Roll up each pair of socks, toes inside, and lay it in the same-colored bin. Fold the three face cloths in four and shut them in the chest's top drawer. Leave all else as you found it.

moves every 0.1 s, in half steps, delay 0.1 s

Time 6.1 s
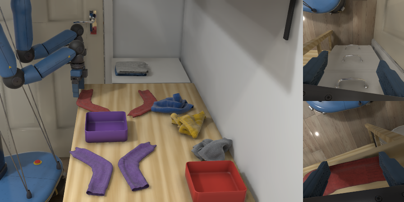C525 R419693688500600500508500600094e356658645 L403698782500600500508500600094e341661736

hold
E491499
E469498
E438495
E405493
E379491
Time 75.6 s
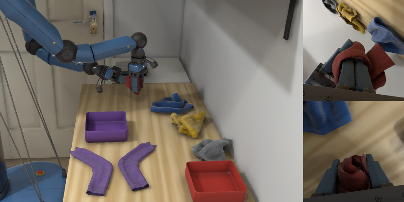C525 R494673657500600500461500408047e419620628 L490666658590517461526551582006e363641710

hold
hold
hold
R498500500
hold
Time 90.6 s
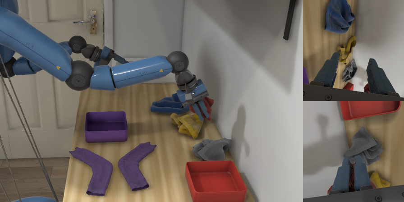C525 R558651543547588506413547489011e452609526 L483644634587550506550414494054e356640623

B504446501
B504451501
B504456501
B504462501
B503469500
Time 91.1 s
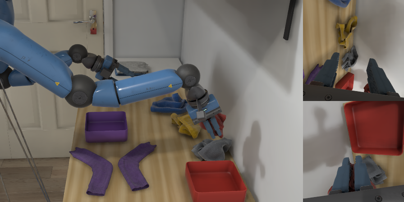C525 R562651517547588506413547489011e456609504 L487644608587550506550414494054e361640601

B502476500
B501482500
B501489500
hold
hold
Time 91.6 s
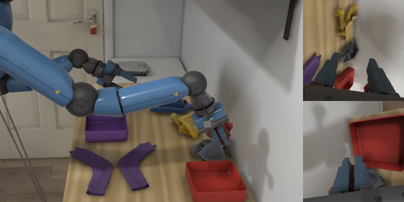C525 R565651505547588506413547489011e459609491 L490644596587550506550414494054e363640588

hold
hold
hold
hold
hold
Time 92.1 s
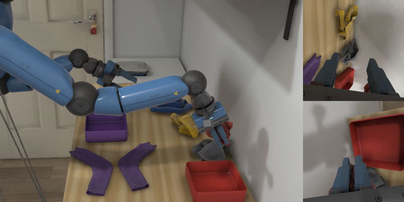C525 R565651506547588506413547489011e459609492 L490644597587550506550414494054e363640588

R500502500 L500502500
R500512502e500512500 L500512502e500512500
R500526502e500528500 L500528502e500528500
R500540500e500540500 L500540500e498538500
R500550500e498542500 L500550498e496540500
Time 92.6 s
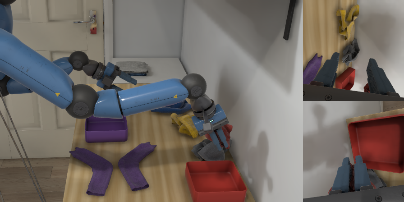C525 R565655506547588506413547489011e459614492 L490649597587550506550414494054e363645588

R500546500e498542500 L500546498e498540500
R498540500e500542500 L500540500e500540500
R498538500e500540500 L498538502e500540500
R500540500e500540500 L498538502e500540500
R500538500e500540500 L500538500e500540500
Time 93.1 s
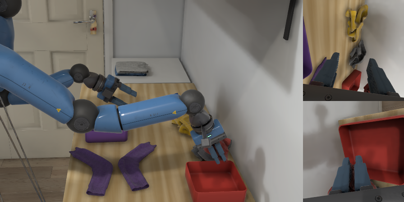C525 R565668506547588506413547489011e459625492 L490661597587550506550414494054e363656588

R500536500e500540500 L500538498e502540500
R500532500e500540500 L500532500e504540500
R500518500e502532500 L500518500e506534501
hold
hold
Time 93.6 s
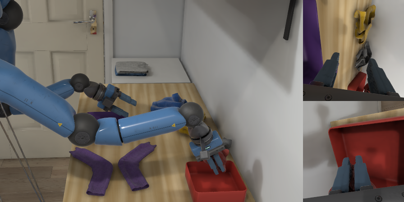C525 R565676506547588506413547489011e459634492 L490669597587550506550414494054e363665588

hold
hold
hold
hold
hold
hold
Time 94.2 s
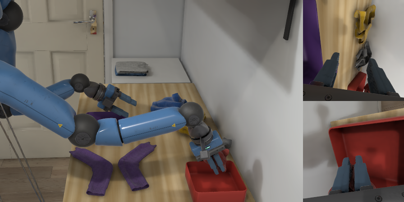C525 R565675506547588506413547489011e459634492 L490669597587550506550414494054e363665588

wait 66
R500508498
R500516496
R502526496
R504532496500502500500
R508532497500502498500
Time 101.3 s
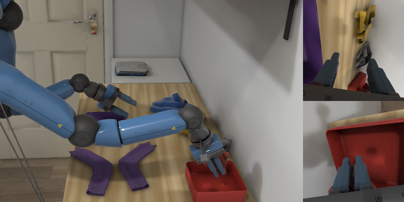C525 R566680505547588506412547489011e459634491 L490669597587550506550414494054e363665588

R510532499501502494500
R514532502501500492500
R518532502501500490500
R520526502501500490500
R518524502501500490500
